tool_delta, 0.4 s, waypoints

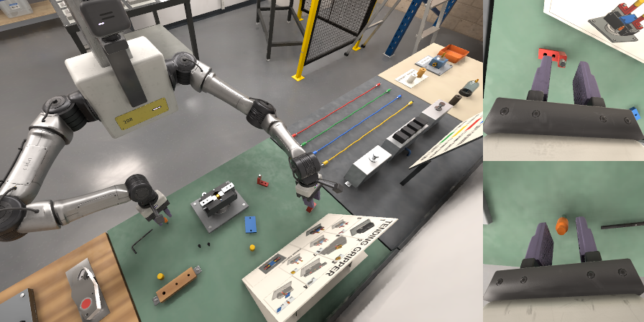R -305 828 336, 23 95 -20, -66 0 -76, 34. L 262 780 383, 30 91 -27, -67 0 -74, 32. Base. Camera 868, 0 81 59, 100 0 0

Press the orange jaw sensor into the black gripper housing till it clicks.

R501501500500500500466 L500500500500499501500 B500501500
